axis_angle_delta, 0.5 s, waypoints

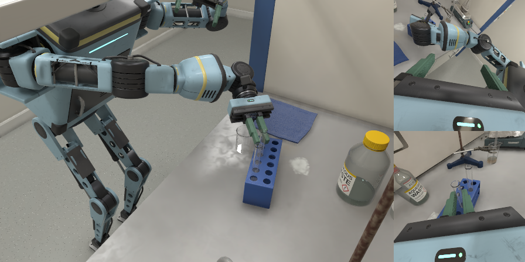R 713 -52 122, 67 -66 -35, -70 -71 1, 15. L 390 154 321, 32 -84 -44, -79 -49 36, 110. Camera 931 -702 672, -42 66 -62, 85 53 -1

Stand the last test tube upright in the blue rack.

right position: 0.0 0.0 -0.1; rotation: -0.21 -0.14 -0.97 0.5; gripper: 4.0
left position: 0.0 0.0 0.0
